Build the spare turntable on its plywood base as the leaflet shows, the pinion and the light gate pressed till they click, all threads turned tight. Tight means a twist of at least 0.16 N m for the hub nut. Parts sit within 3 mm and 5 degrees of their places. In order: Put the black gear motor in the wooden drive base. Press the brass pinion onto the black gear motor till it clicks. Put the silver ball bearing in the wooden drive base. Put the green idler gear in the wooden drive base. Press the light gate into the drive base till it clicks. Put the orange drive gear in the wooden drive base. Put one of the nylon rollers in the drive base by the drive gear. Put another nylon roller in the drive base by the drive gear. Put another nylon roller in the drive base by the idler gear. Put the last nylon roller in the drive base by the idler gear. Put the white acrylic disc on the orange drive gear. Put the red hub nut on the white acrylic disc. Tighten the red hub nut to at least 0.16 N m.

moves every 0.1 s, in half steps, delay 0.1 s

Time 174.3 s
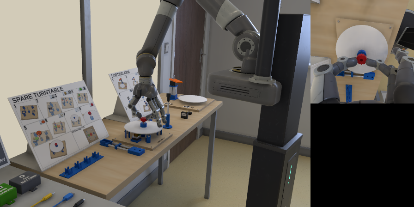C516 R491615592499600501591501459021t500475658i530594676m500519660r470595677e537458594

hold
hold
R500502500500522500500
R500502498500550500500t500511495i500503499m500484493r500503498
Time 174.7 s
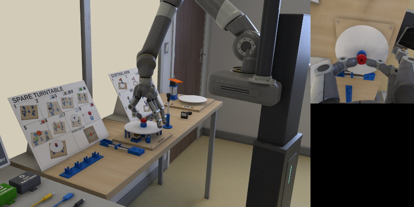C516 R491616592499600501590502457021t500475658i530594676m500519660r470595677e536458593

R498502498500578500500t500515492m500477488
R498502498498600500500t500516492i500502500m500476487r500501499e483496460
R498502500500608500500i500499501
R496502500500610500500r500498501
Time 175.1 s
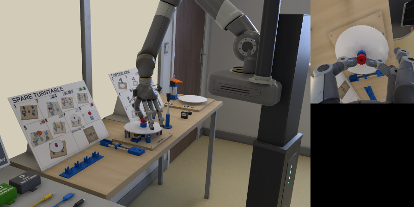C516 R491616592499600501556501417020t500475658i530597675m500519660r470597675e534457588

R496502500500610500500
R496502502500608500500
R496502502500608500500
R498502502500610500500
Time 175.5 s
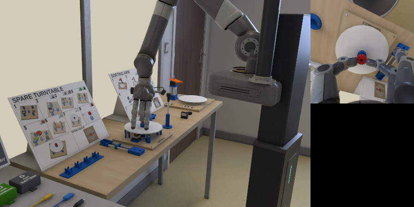C516 R491616592500600501476501403020t500476658i530595676m500519660r470595676e531457579

R498502504500610500500
R498502504500610500500e484506456
R498502504502608500500
R500504504502608500500
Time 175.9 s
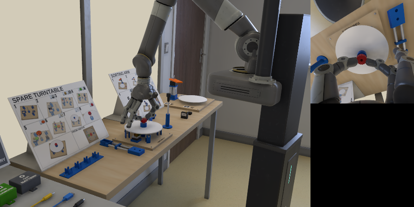C516 R490616592501600501407501463020t500476658i530595676m500519660r470595676e527458568

R499504506500610502500
R501504506500610502500
R501504506502608500500
R502504504502608500500
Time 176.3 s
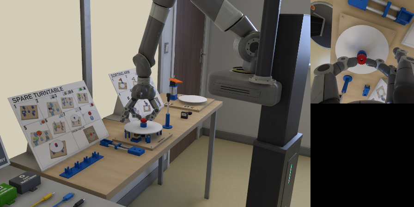C516 R490616593501600500410501544020t500476658i530595676m500519660r470595676e524460560

R504504504500610500500e484518450
R504504504500610500500
R504504504502610500500
R504504502502610500500
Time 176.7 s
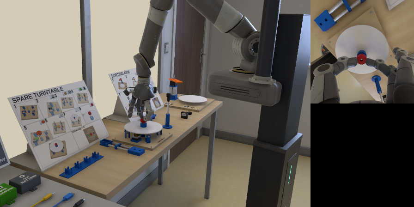C516 R491616593501600499472501596020t500476659i530595676m500519660r470595676e522464549

R506504503500608500500
R504504500500608500500
R504504500502610500500e487534441
R504504500502610500500
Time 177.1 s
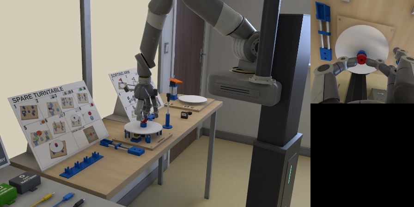C516 R491616593500600499553501585020t500476659i530595676m500519661r470595676e519470538

R504504498500608500500
R504504498500608500500
R502504498500608500500e493546445
R502504498500606498500
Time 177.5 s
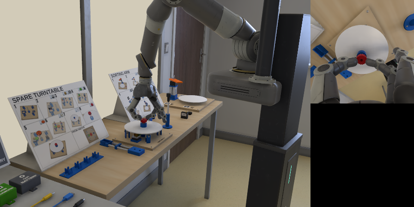C516 R491616593499600500596501528020t500476659i530595676m500519661r470595676e518475530

R500504498500604498500
R500504498500602500500
R500504498500586500500
R500504498500566500500
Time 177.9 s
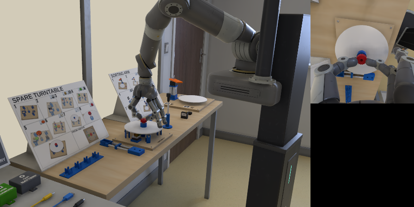C516 R491616592499600501583501444020t500476659i530595676m500519661r470595676e517486518

R500504500500540500500
hold
hold
R500500500500500500500
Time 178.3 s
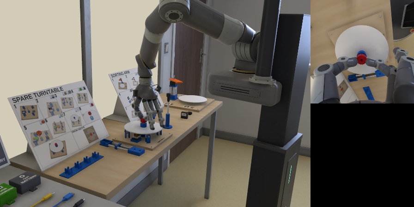C516 R491616592499600501567501426020t500476659i530595676m500519661r470595676e517488517

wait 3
Ri500499500m500477487
Rt500507496m500488494
R500502500t500499500i500501500m500499500
Rt500498500i500501500m500502500
Rt500497500m500503500
Rt500495500m500505500
Rt500494500i500509495m500508500r500510495
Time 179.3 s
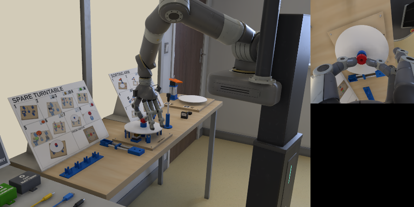C516 R491616592499600501567501426025t500473658i530596676m500522661r470595676e517488517

Rt500496500i500517491r500519489
Rt500498500i500522486r500520488
Ri500516489r500518488
Rt500501500i500510492r500511492
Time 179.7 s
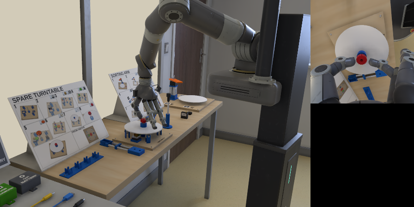C516 R491616592499600501567501426035t500469658i530616664m500528661r470616664e517488517

Ri500508494r500507494
Rr500504496
R500500500500490500500
R500500500500472500500i500502498
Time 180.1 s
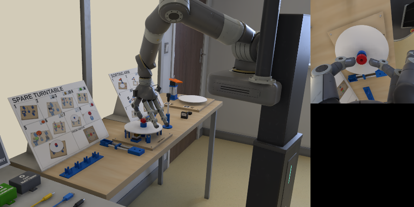C516 R491616592499600501567501426034t500470658i530623658m500528661r470623658e517488517

R500498502500452500500i500501499m500499499
R502498502500434500500
R502500502500418500500
R502500500500404498500
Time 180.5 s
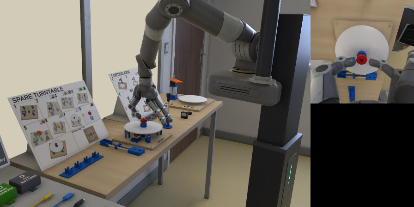C516 R491616592499600501592501461034t500470658i530624657m500527660r470624657e518484520

R502500502500396498500
R500500502498394500500
R500498502498394500500e506466547
R500498504500392500500
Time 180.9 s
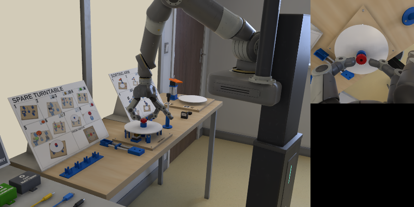C516 R491616593499600499592501538034t500470658i530624657m500527660r470624657e518475531

R498500502500390500500
R498500502500390500500
R498498502500390500500
R498498500500390500500
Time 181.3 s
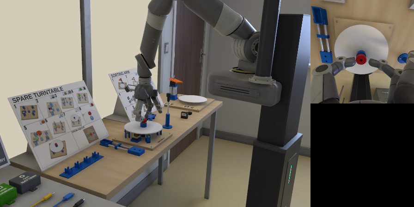C516 R491616593500600500521500598034t500470658i530624657m500527660r470624657e521466545

R498500500500390498500e510480545
R500500500500390498500
R500500500498390500500
R500498500498390500500e510484547
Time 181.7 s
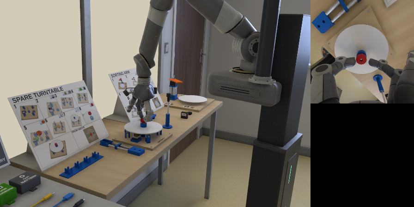C516 R491616593501600500440500580034t500470658i530624657m500527660r470624657e523462556

R498498500500390500500
R498500496500390498500
R500502498500390498500
R500500500500390500500
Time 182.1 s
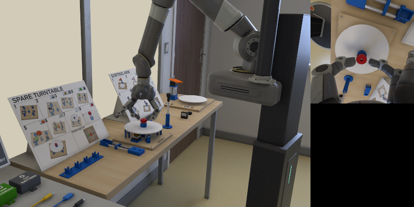C516 R490616593501600501400501506034t500470658i530624657m500527660r470624657e526459565

R500498498498390500500
R502500496498390500500
R500500498500392500500
R502500500500392500500e511498529
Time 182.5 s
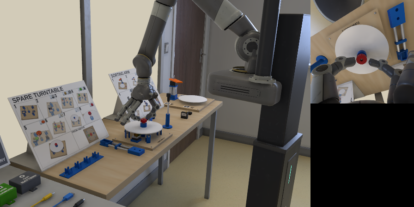C516 R490616592500600501423501436034t500470658i530624657m500527660r470624657e528458573

R502500498500390500500
R502500498500390500500
R502500500500390500500
R502500500500390500500
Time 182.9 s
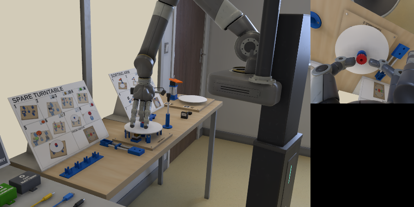C516 R491616592500600501498501400034t500470658i530624657m500527660r470624657e531457580

R502500500500390500500
R502500502500390500500
R502500502500402500500
R502500502500424500500
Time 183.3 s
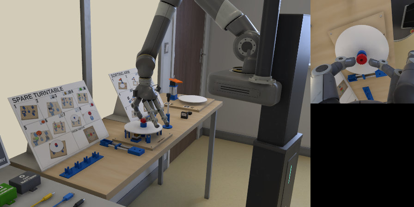C516 R491616592499600501580501439034t500470658i530624657m500527660r470624657e535458592

R502500500500450498500
R502502500500478500500
R500502500t500505499m500495500
hold
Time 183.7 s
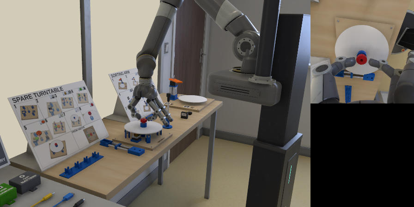C516 R491616592499600501592501460033t500471658i530624657m500527660r470624657e536459595

Rm500495500
Rt500503500m500495500
Rt500499500m500495500
Rt500497500m500495500
